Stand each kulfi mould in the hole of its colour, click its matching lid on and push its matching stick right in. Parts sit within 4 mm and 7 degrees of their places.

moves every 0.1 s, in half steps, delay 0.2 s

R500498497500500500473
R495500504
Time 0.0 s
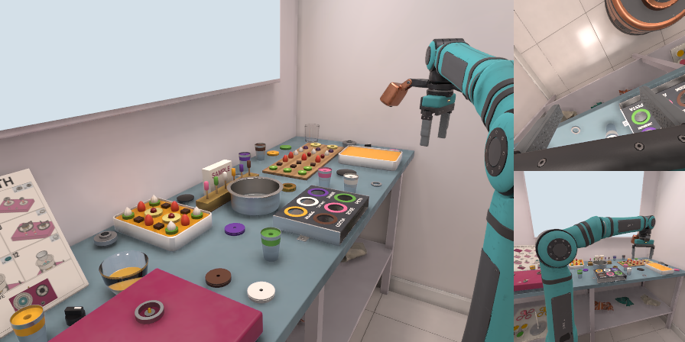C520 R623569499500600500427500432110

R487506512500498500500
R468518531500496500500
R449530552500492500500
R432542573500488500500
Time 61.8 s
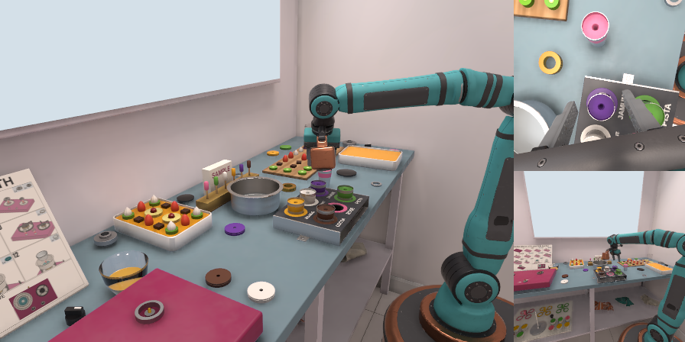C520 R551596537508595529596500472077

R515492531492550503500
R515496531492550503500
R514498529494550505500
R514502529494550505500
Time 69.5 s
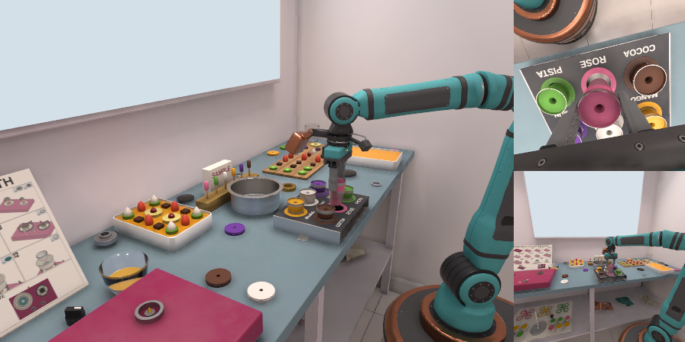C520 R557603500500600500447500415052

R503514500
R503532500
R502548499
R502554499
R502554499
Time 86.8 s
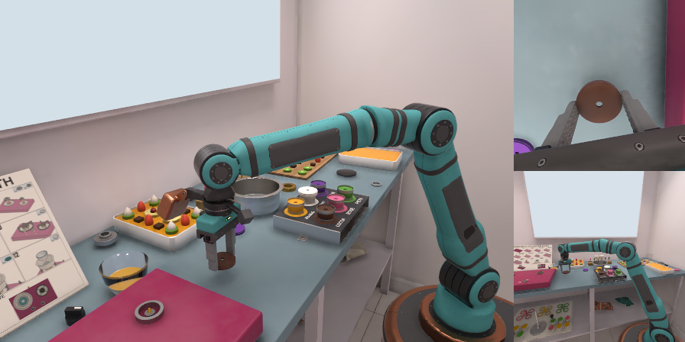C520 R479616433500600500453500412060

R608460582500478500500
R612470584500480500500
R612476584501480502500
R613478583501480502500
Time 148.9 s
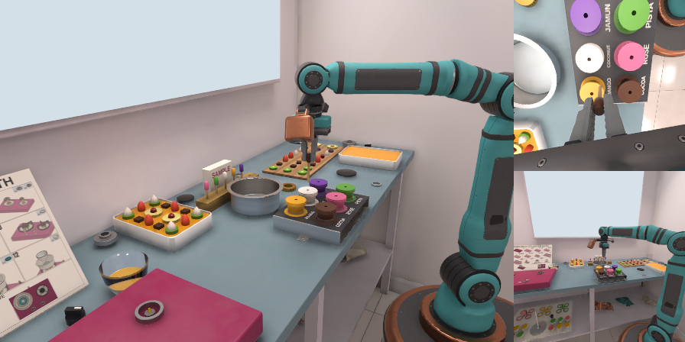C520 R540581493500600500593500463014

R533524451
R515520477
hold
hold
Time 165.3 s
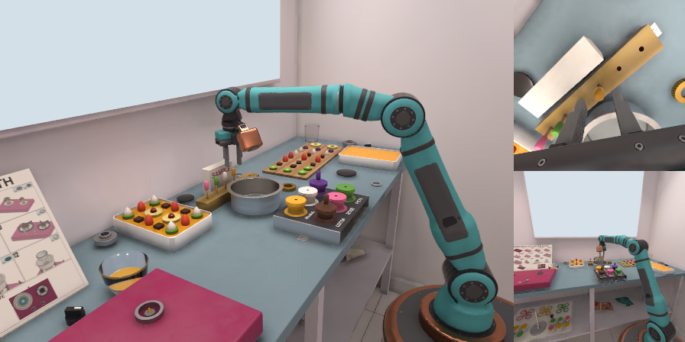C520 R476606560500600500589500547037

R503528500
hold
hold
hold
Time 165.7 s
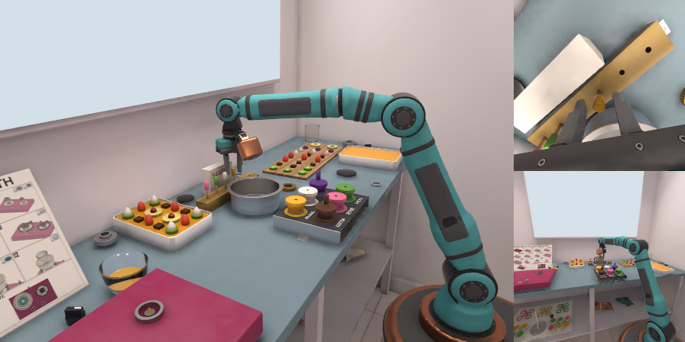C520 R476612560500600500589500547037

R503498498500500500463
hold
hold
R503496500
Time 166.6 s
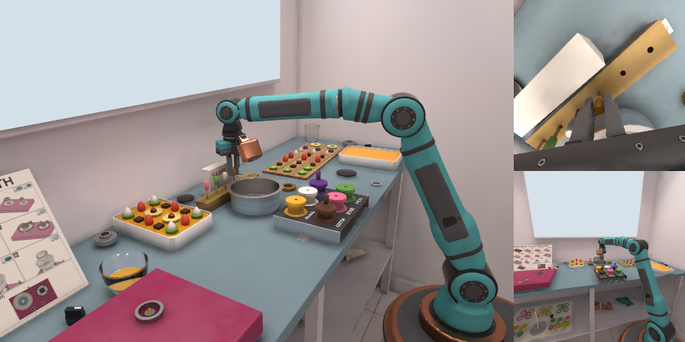C520 R476612560500600500588500547014

R505412496
R515390487
R527380470
R547390446
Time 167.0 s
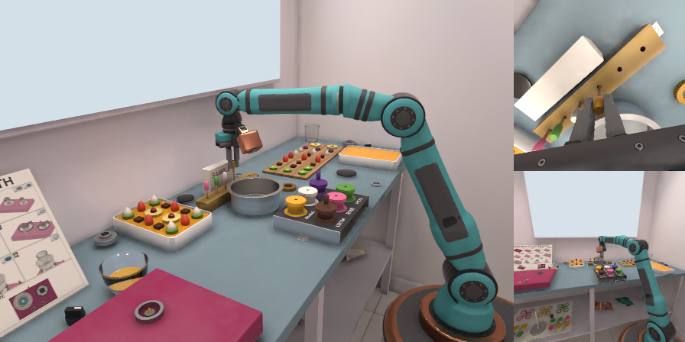C520 R476599559500600500589500547014

R563408424
R575432407
R584448398
R588464393
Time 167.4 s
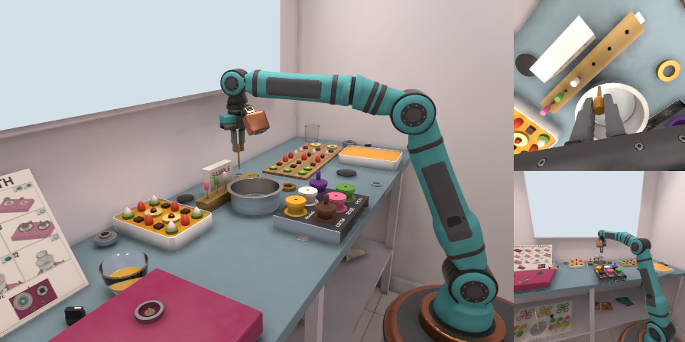C520 R484585549500600501589500546014

R591476391
R592484389
R592490389
R592492389
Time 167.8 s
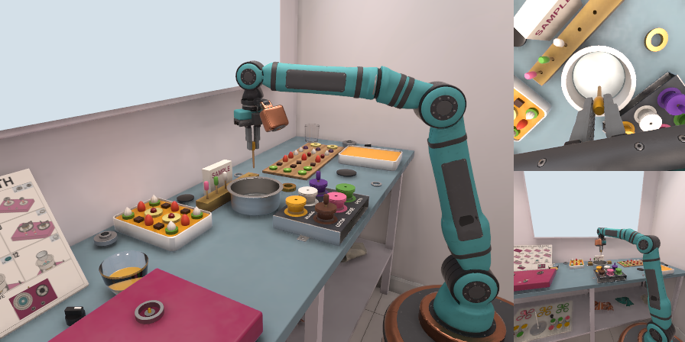C520 R498581531500600501589500547014

R592494389
R592494389
R591496391
R584504398
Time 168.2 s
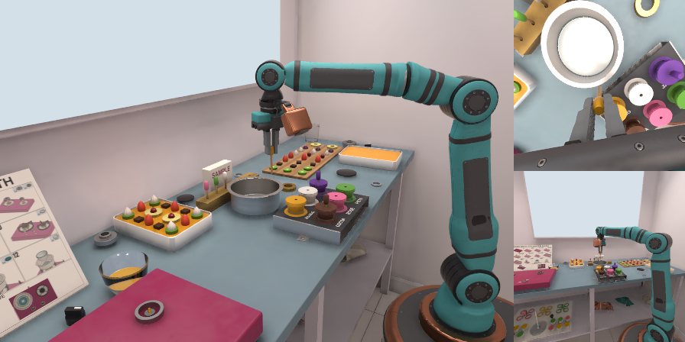C520 R512580513500600501589500546014

R575514410
R555522437
R536526461
R517520483
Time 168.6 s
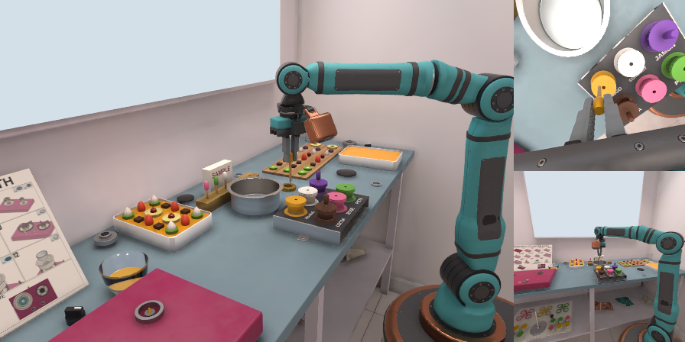C520 R524582497500600501589500546014

hold
hold
hold
hold
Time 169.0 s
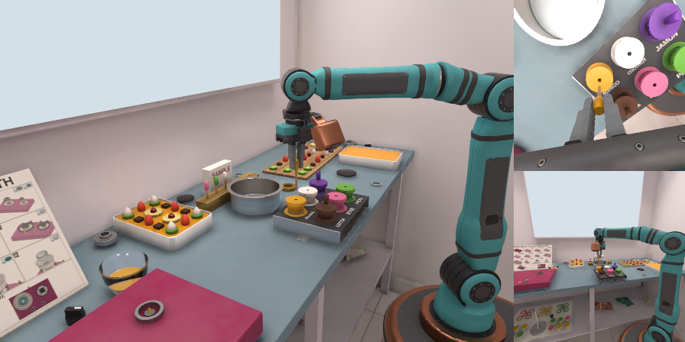C520 R526585495500600500588500547014

R504504502
R502514503
R502528503
R502538503
R503538500
R503534500
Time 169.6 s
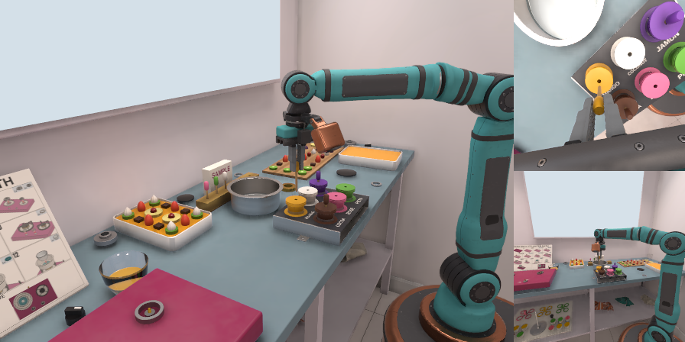C520 R526588496500600500589500547014

R503532500
R503536500
R503546500
R503558498
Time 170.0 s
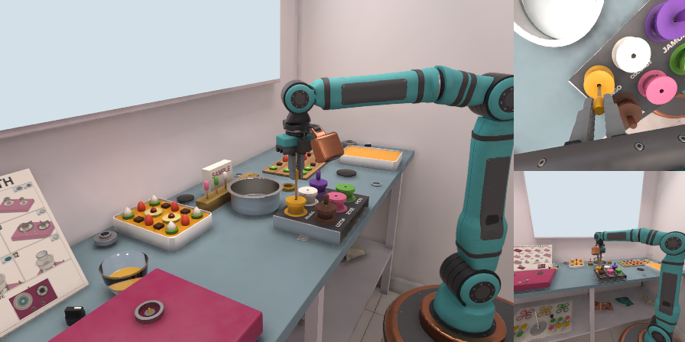C520 R526594496500600500589500547014

R503560498
R503558500
R503548500
R503538500
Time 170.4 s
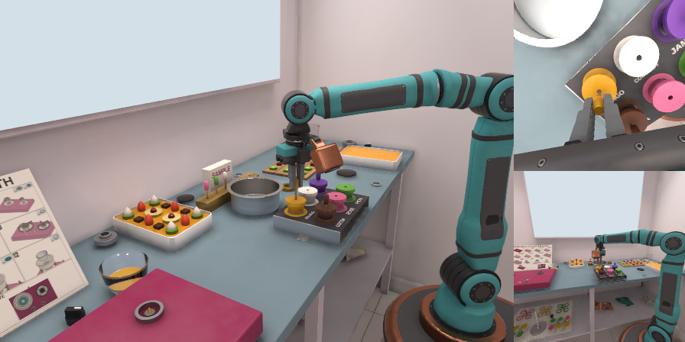C520 R526603496500600501589500547014

R503524500
hold
hold
hold
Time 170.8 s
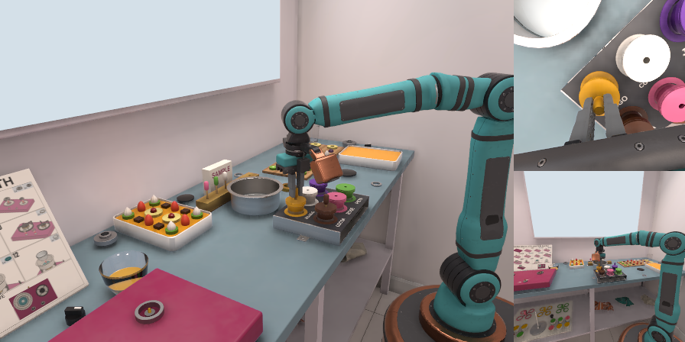C520 R526607496499600501588500547014

R503504500
R503498500499500498518
hold
hold
hold
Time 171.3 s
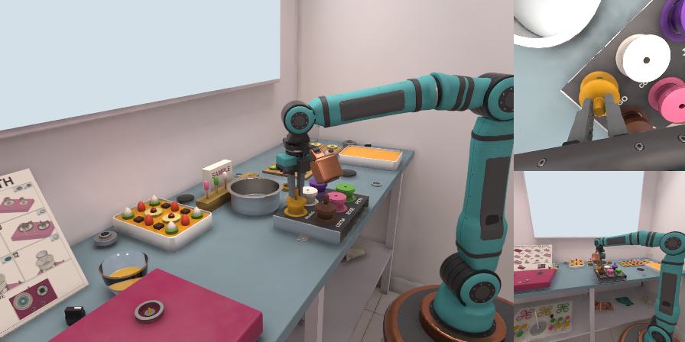C520 R526607496500600500588500547032

R504492499
R504484499
R503470500
R501446502
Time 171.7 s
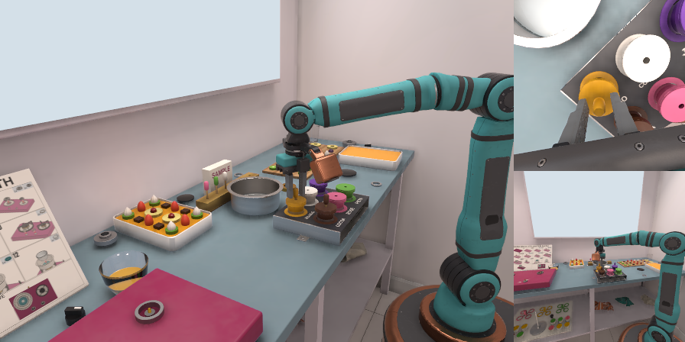C520 R526606496500600500588500547032

R495428506
R475426523
R452436546
R427456569
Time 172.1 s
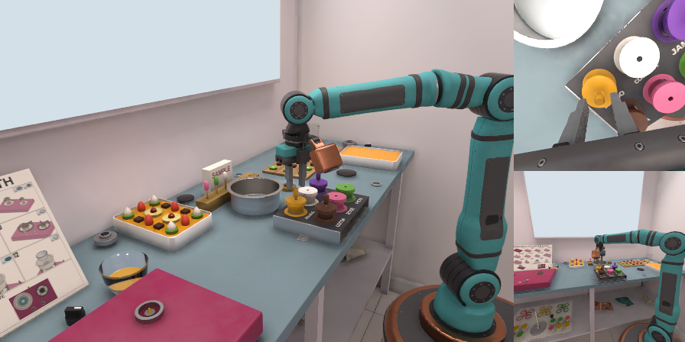C520 R525597497500600500588500547032

R410474587
R400488594
R396494599501500502505
R396498599
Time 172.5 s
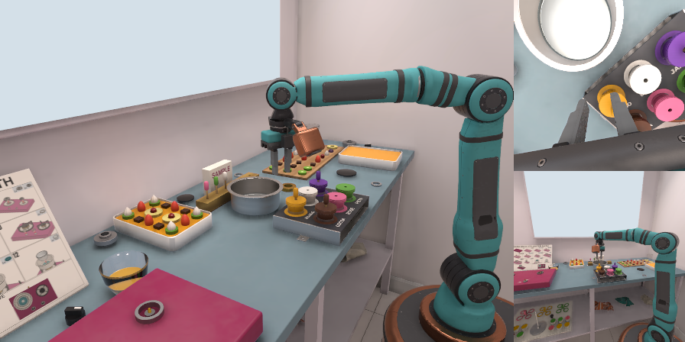C520 R509592511500600500588500547034

R396498599
R396498599
R395498600
R396500599
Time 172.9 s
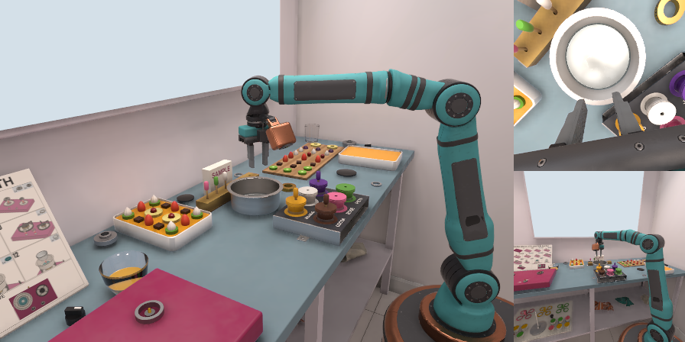C520 R492592527500600500588500547037

R397502596
R403508591
R415516580
R440524560
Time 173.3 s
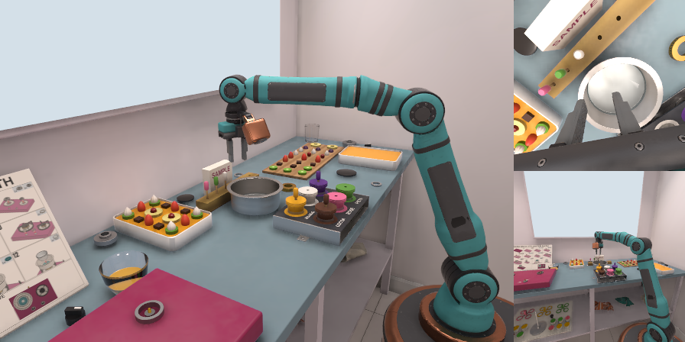C520 R477592541500600500588500547037

R465526536
R486518515
R496508505
hold
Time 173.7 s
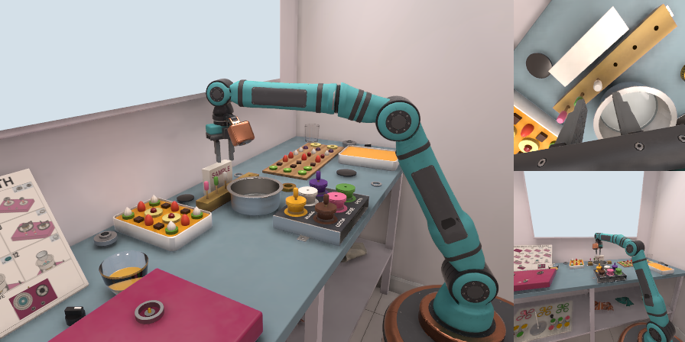C520 R469597549500600500588500547037

R501498502500500500500
hold
hold
R503504498
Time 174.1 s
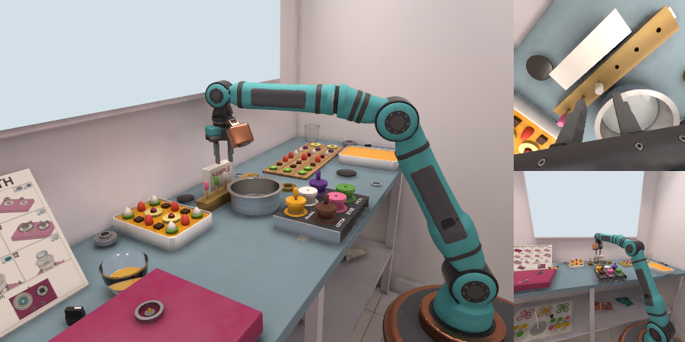C520 R469597549500600500588500547037

R503512498
R502524496
R503534498
R503542498
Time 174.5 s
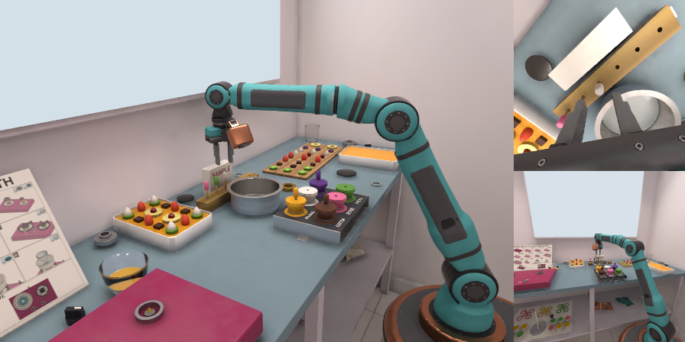C520 R469600549500600500588500547037

R504544499
R504546499
R503544500
R503538500
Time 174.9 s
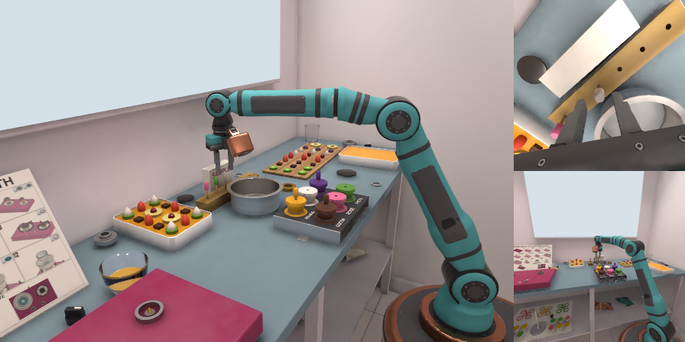C520 R469607549500600500588500547037

R503528500
R503516500
hold
hold
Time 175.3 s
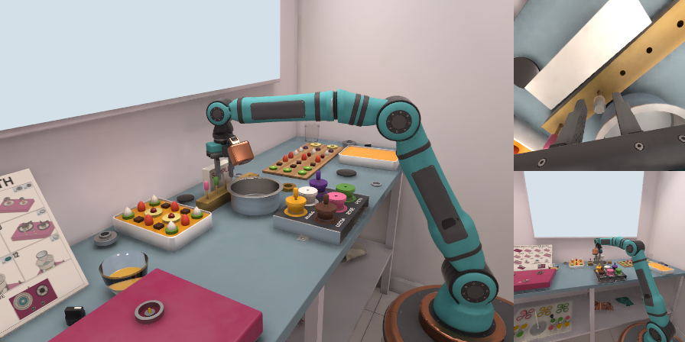C520 R469612549500600500588500547037

R502496499500500500463
hold
hold
hold
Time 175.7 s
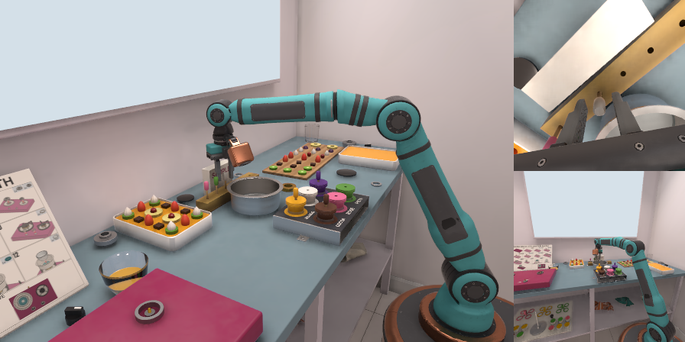C520 R469613549500600500588500547015

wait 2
R503484500
R503466500
R504432499
R509404498
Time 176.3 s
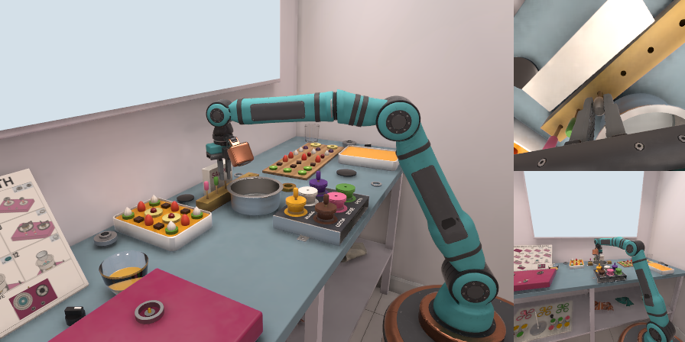C520 R469612549500600500588500547014

R524382489
R546376478
R577390463
R602410450
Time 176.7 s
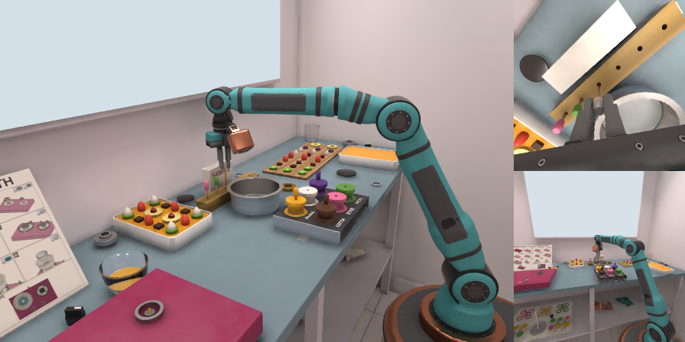C520 R471595548500600500588500547014

R620436441
R628454435
R633472434
R635482433
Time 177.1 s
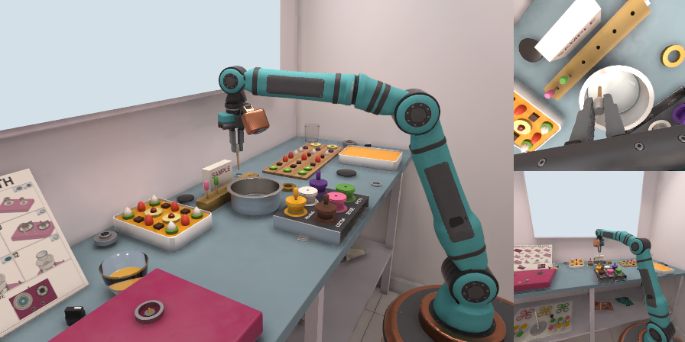C520 R486583540500600500588500547014

R636488432
R638492431
R639494432
R637496433
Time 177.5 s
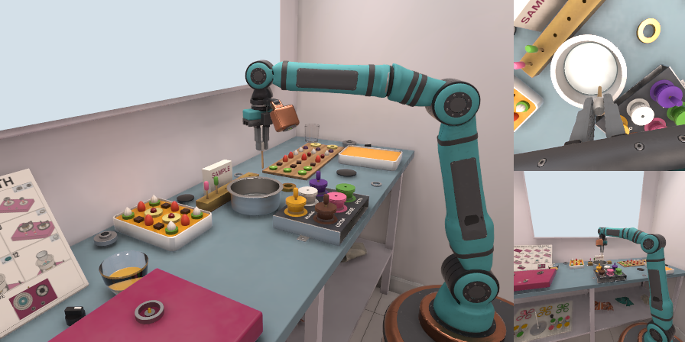C520 R507581529500600500588500547014

R630502437
R617510443
R585520457
R554526472
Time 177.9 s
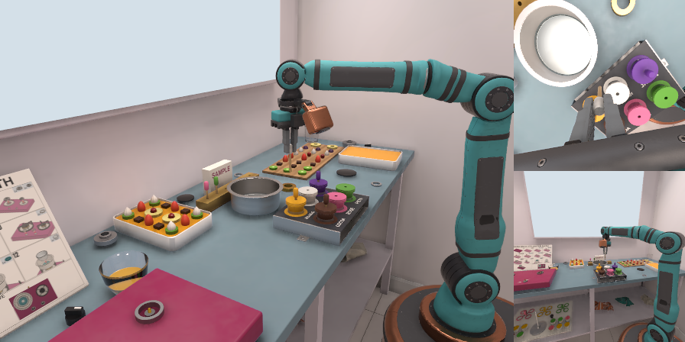C520 R528581518500600500588500547014

R526520488
R511512494
R506502498
hold
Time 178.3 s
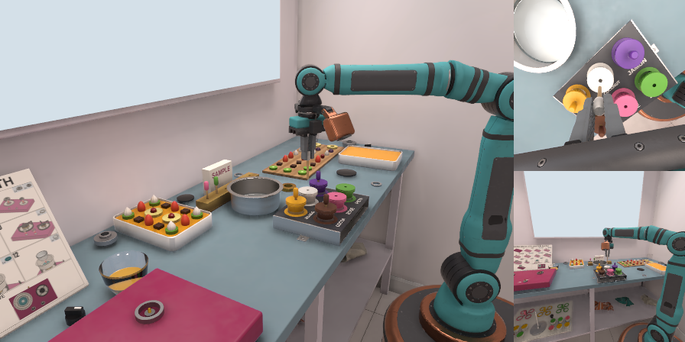C520 R537585513500600500588500547014

hold
R503504500
R502514503
R501530504
R502538503
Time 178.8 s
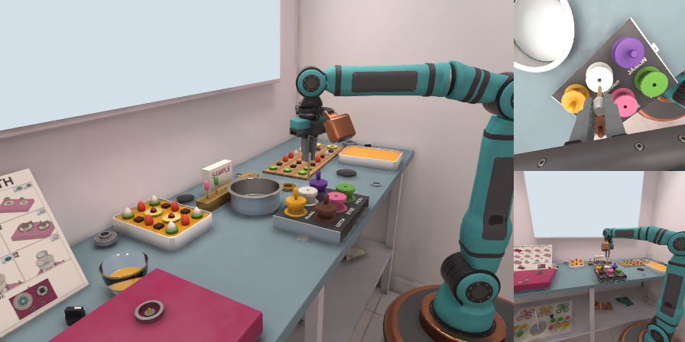C520 R537586513500600500588500547014

R501540502
R503534500
R503532500
R503536500
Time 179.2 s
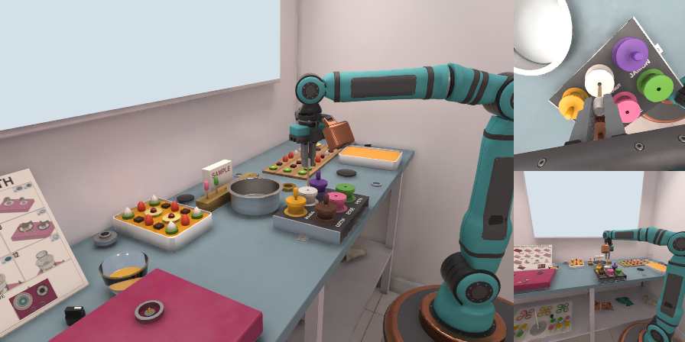C520 R537592514500600500588500547014

R503546500
R502556499
R502560499
R503558500
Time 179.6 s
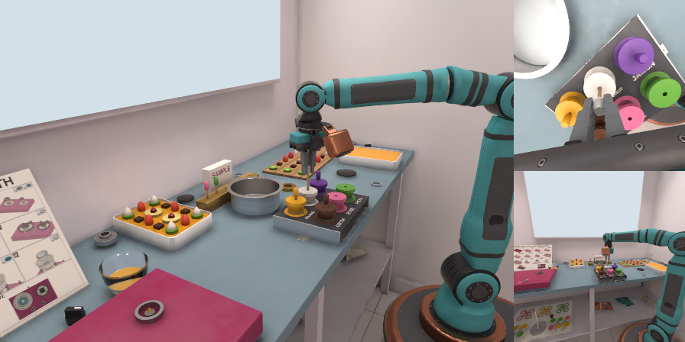C520 R537599514500600500588500547014

R503548500
R503536500
R502522499
hold
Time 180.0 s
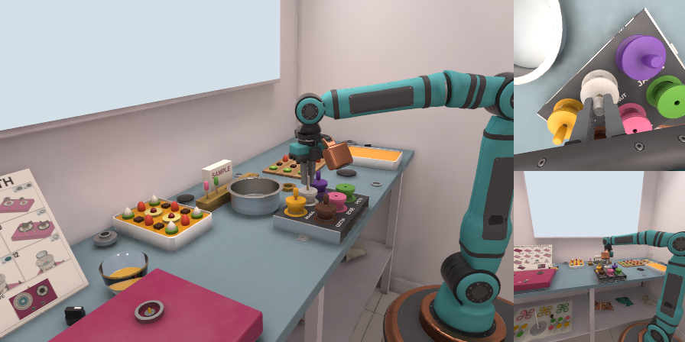C520 R537607514500600500588500547014

hold
R503504500
R503500500500500500518
R503498500
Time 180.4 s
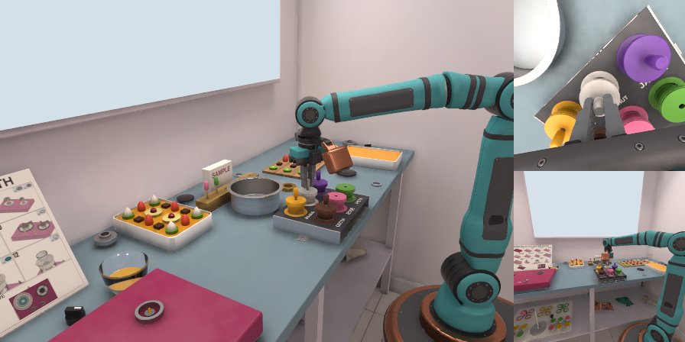C520 R537607513500600500588500547014

hold
hold
hold
R503484500
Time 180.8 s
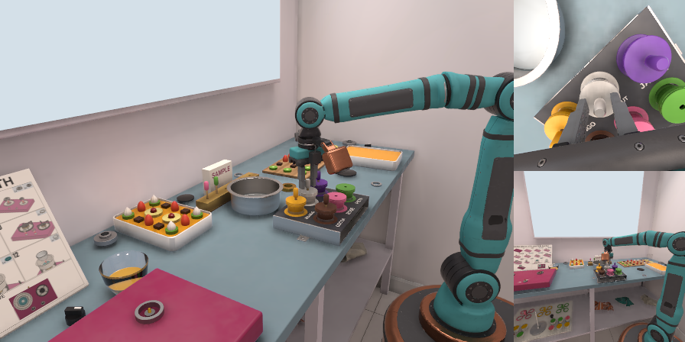C520 R537607514500600500588500547032

R503470500
R500446500500504500500
R492428503500508500500
R466424511498516501500
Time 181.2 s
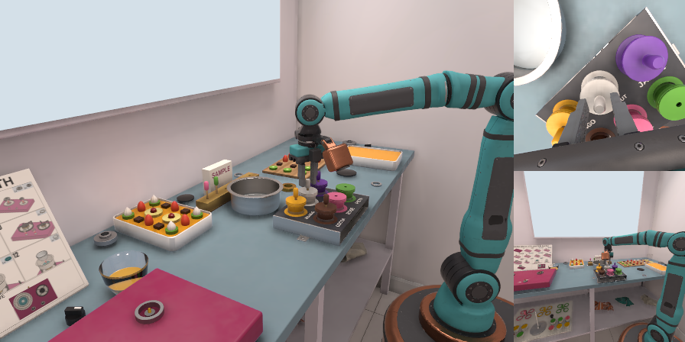C520 R537603514500600500589500546032

R437434522500526500500
R404456531500534500500
R381476538500540500500
R369490542500542500500
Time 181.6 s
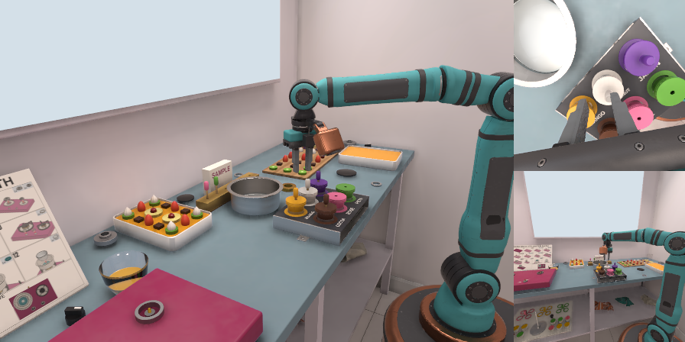C520 R528593516500600500594500535032

R363496544500542500505
R363498544501542502500
R363498544501544502500
R364498545501544502500
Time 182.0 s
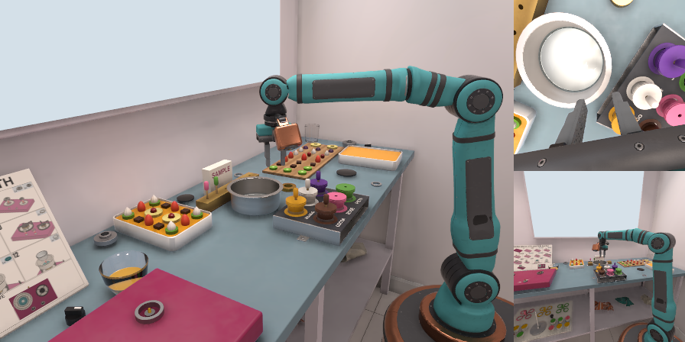C520 R503592524501600500600499509037

R364500545501544502500
R364500545500542503500
R365502543500542503500
R373508539501540502500
